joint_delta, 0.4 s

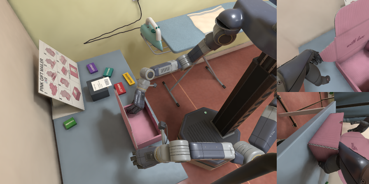R joints 33 35 -42 75 54 -56 -101, 638 -167 21, 71 -10 -70, 8 99 -6, 4, tips 15 35 123, 21 54 124, 4 55 124, -12 54 121, -27 53 109. L joints 22 66 -45 57 54 -71 15, 680 127 138, -9 -32 -94, -99 16 4, 54, tips 15 -12 124, 21 -81 126, 4 -81 125, -12 -82 122, -28 -84 109. Torso joints 543. Base. Camera 773 357 954, -20 -55 -81, -92 38 -3

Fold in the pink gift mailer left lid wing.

R502489501494504519483496t503530486i499485493m500492496r501493496l501499500 L566338488734398562622500t500500500i500500500m500500500r500500500l500500500 B500500500
